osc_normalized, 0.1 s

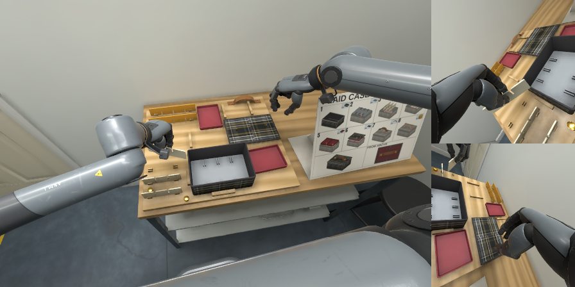R 530 -328 208, 1 0 -100, 75 66 1, 20, tips 17 28 123, 25 65 125, 6 65 125, -13 40 67. L 491 56 163, 1 1 -100, -89 46 -1, 0, tips 17 -40 123, 24 -54 125, 6 -54 124, -13 -42 57. Base. Head -13 55. Camera 120 -16 682, 56 -13 -82, -22 -98 0

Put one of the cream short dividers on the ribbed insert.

[0.000, 0.000, 0.000, 0.000, 0.000, 0.000, 0.57, 0.000, 0.000, 0.000, 0.000, 0.000, 0.000, 0.000, 0.000, 0.000, 0.000, 0.000, 0.000, -0.024, -0.065, 0.029, -0.012, 0.004, -0.116, 1.00, 0.000, 0.000, 0.000, 0.000, 0.000, 0.000, 0.000, 0.000, 0.000, 0.000, 0.000, 0.000, 0.000, 0.000, 0.000, 0.000, 0.000]
